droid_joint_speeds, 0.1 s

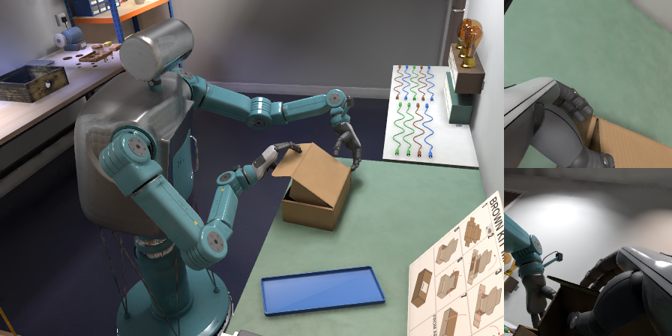R joints 50 16 -86 111 -70 -66 103, 491 86 897, 83 47 -31, 36 -1 93, 39, tips 15 22 124, 22 73 126, 3 80 125. L joints 69 17 -20 54 67 -88 57, 655 128 859, -31 -88 -35, -68 -5 73, 60, tips 15 -9 124, 22 -85 126, 4 -84 125. Torso joints 193. Base. Camera 569 -1071 1582, -16 84 -52, 99 13 -8

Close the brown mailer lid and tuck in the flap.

[-0.05, 0.00, 0.14, 0.09, 0.48, 0.03, -0.15, 0.66, 0.000, 0.000, 0.000, 0.000, 0.000, 0.000, -0.006, -0.015, 0.002, -0.02, 0.02, -0.02, 0.08, -0.02, 0.00, -0.03, 0.38, 0.000, 0.000, 0.000, 0.000, 0.000, 0.000, 0.000, 0.000, 0.000, 0.000, 0.000, 0.000, 0.00]
